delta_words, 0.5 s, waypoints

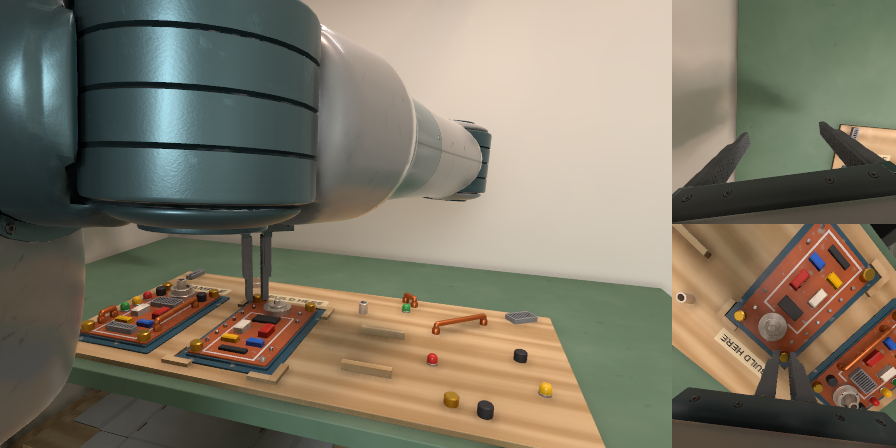R -138 291 768, 0 100 0, -95 0 -33, 17. L -475 216 1013, 0 100 0, 100 0 -5, 128. Base. Camera 328, 1 20 98, 100 -3 0

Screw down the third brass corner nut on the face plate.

R right 0 cw 69 close 17 L right 0 tipaway 0 B500499501
